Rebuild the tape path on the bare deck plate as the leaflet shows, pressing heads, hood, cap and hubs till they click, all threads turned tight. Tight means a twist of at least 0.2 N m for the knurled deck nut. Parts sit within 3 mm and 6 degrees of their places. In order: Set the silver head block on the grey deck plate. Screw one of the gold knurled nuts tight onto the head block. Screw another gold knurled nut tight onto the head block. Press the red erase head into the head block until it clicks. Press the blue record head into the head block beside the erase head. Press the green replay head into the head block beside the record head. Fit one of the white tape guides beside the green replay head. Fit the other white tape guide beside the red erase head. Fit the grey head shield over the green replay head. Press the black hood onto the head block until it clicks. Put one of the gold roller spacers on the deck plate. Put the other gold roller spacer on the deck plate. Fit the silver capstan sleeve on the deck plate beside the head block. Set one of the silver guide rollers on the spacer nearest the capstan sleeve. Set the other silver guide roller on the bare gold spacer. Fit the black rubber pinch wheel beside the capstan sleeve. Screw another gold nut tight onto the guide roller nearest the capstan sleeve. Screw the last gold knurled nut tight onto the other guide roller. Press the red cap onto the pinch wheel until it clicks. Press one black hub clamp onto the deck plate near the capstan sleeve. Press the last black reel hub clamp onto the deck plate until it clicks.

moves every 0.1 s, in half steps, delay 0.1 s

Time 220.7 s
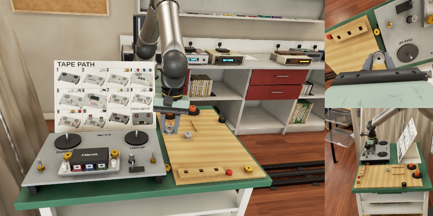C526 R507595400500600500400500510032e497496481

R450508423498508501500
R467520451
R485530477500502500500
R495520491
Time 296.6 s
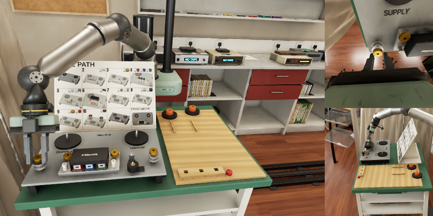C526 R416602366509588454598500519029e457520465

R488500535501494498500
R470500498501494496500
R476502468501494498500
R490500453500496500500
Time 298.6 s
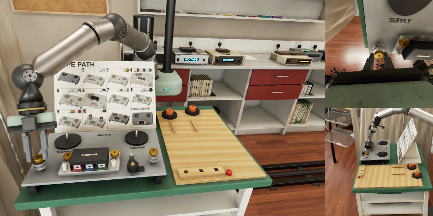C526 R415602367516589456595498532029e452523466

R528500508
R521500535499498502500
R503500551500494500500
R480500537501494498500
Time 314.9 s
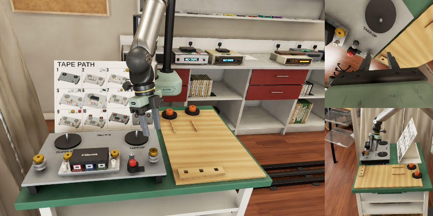C526 R496594401521596483560501580047e495489487

R547500595507496508500
R547502595506496507500
R548502592504498507500
R548500592504498507500
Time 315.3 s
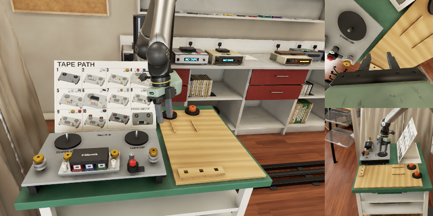C526 R507594423516598487558501581047e500480501

R549500594506498507500
R549504594506498507500
R549506594506498507500
R547508595506498507500
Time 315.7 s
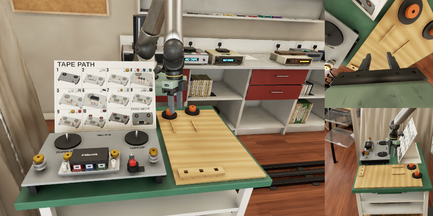C526 R518595444511599491557502582047e504474514

R546510593506496507500
R548512592506496507500
R548516592506498507500
R548520592506498507500
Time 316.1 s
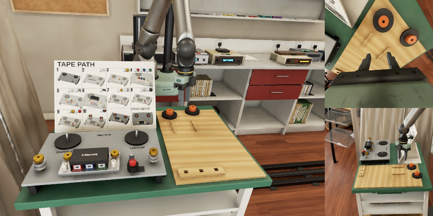C526 R528597465506600495555501583047e507471526

R546524591506498505500
R544530585504498505500
R537536575504498505500
R524540547503498503500
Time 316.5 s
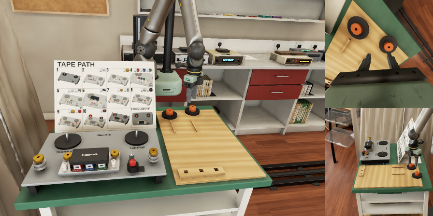C526 R538602485501600498554501584047e512471533

R511538522
R504522505
R501506502
hold
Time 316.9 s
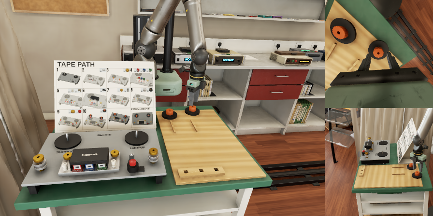C526 R542610492500600499553501585047e518474533

hold
R501516496
R501534496502502499500
R501538498
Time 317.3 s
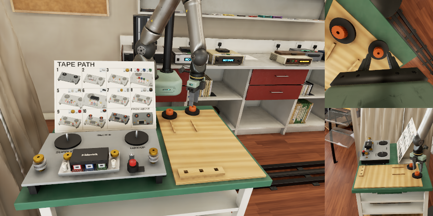C526 R542611491500600499553501585047e519474531

R499532498
R498518501
R500506500
hold
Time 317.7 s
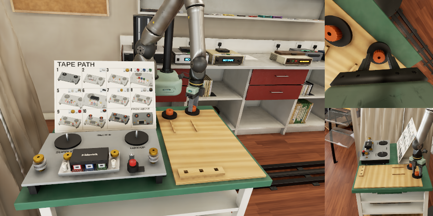C526 R542618491500600500554500584047e523478527

hold
R500500500500500500475
hold
hold
hold
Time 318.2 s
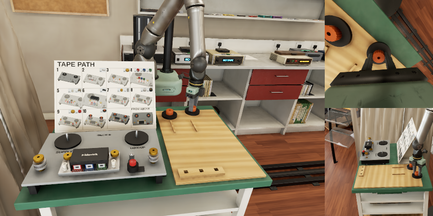C526 R542618491500600500554500584033e523478526

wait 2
R500484500
R500466500
R500454500
R496448495
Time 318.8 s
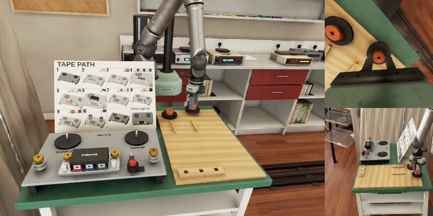C526 R542614491500600500554500584033e521476529

R481446477
R464446456500498500500
R453452439500496500500
R444458431
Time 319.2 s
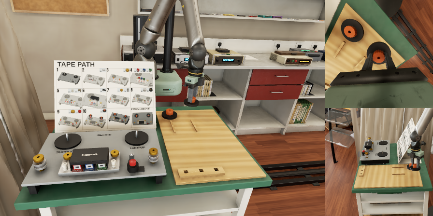C526 R538602486500600500553500585033e512471533

R440466426501498502500
R437472423501496502500
R437480423
R437486421498498501500
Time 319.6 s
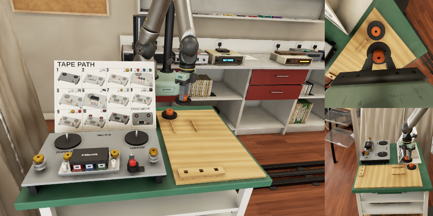C526 R525594470500600501551499586033e506470528

R437492421498496501500
R437496421500496500500
R437500421
R437500421498498501500
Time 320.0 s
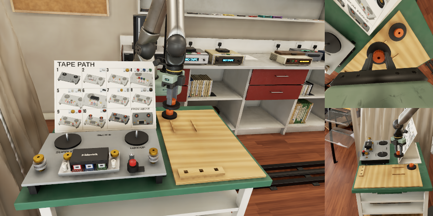C526 R510592452500600501549500587033e505472518

R437500421498496501500
R437500421500496500500
R434500419500496500500
R435500421
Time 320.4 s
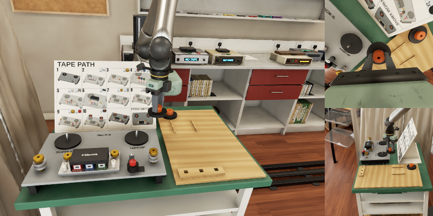C526 R494592432500600501547499589033e502480501

R440502426498498501500
R446508432498498501500
R463520455
R481528477500498500500
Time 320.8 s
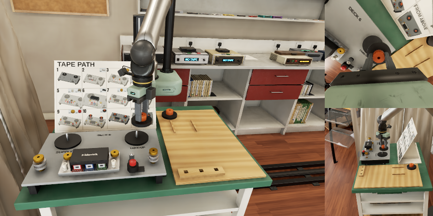C526 R481594416500600500545500589033e498488490

R493518492
R499506498
hold
hold
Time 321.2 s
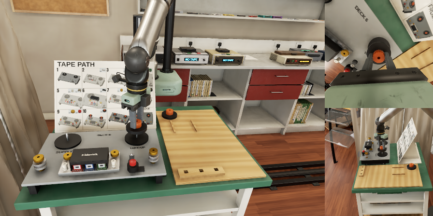C526 R480597414500600500544500590033e498489488

hold
R501504502
R501508502498502499500
R501510502
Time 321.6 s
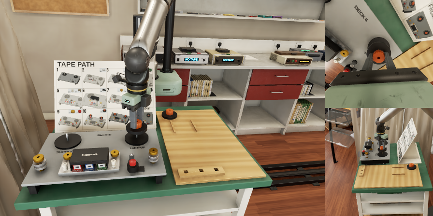C526 R480598414500600500545500589033e498489488

R500510500500500500500
R500512500
R500512500
R500512500
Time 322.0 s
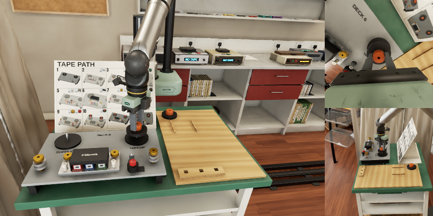C526 R480600414500600500545500589033e498490487

R500512500
R500510500
R500510500
R500510500
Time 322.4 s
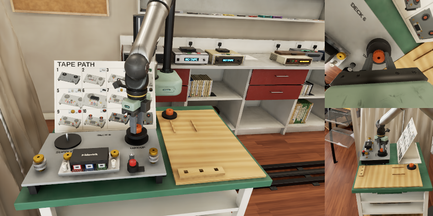C526 R480603414500600500545500589033e498491486

R500510500
R500510500
R502510499
R502510499
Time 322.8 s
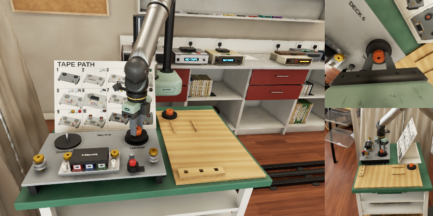C526 R480605414500600500545500589033e498492485

R500510500
hold
R500500500
hold
hold
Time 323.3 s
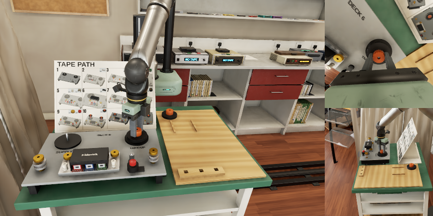C526 R480606414500600500545500589033e498493484

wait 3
R500512500
R500522500
R500528500
R501532502
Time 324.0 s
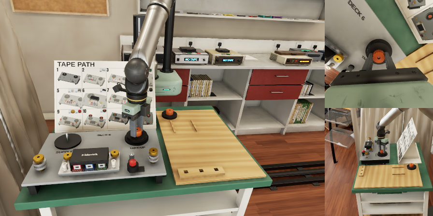C526 R480606414500600500545500589033e498493484

R501532502
R501524502
R501508502
R501494502
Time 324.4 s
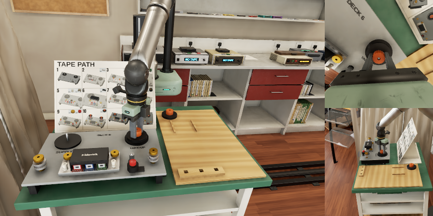C526 R480607414500600500545500590033e498494483

R501490502
hold
hold
R501498502500500500500
hold
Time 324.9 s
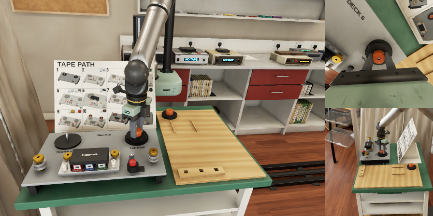C526 R480607414500600500545500590033e498493484

hold
hold
R500500500
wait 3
R500500500500500500510
R500500500500500500507
hold
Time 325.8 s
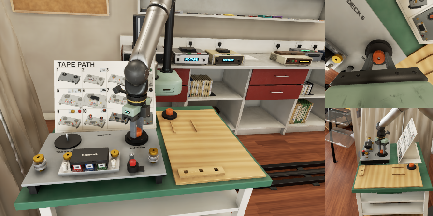C526 R480607414500600500545500590043e498494484

hold
hold
hold
R500480500500500500507
R501458502
